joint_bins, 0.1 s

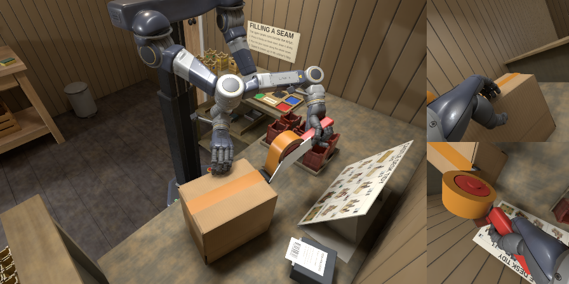R joints -15 72 -70 40 12 -92 -107, 687 -46 329, 87 -49 -6, -18 -20 -96, 0, tips 49 72 96, 24 56 125, 5 30 79, -9 26 76, -19 28 74. L joints -19 36 -62 75 -20 -33 66, 416 -304 232, 27 -54 -80, -63 53 -57, 46, tips 14 -16 124, 21 -78 125, 4 -76 125, -12 -79 121, -27 -81 109. Torso joints 743. Base. Camera 789 -709 862, -50 54 -67, 76 65 -3

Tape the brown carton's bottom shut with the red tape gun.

128 128 128 127 129 128 126 0 128 128 128 128 128 128 128 128 128 128 128 128 128 128 128 128 129 128 126 131 129 128 121 128 128 128 128 128 128 128 128 128 128 128 128 128 128 128 128 128 128 128
